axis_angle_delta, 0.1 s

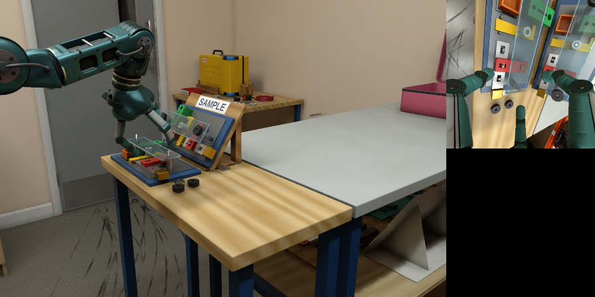R 524 117 945, 50 12 -86, 85 -28 45, 87, tips 0 -58 152, 42 24 152, -43 25 153. Base. Camera 173 -719 1192, 52 80 -29, 84 -55 -1

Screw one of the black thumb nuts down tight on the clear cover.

position: 0.0 -1.5 -0.3; rotation: -0.49 -0.33 0.81 17.1; gripper: 6.8; thumb: 0.0 0.9 0.0; index: -1.0 -0.6 0.0; middle: 1.0 -0.6 0.0
base: 0.0 0.0 0.0
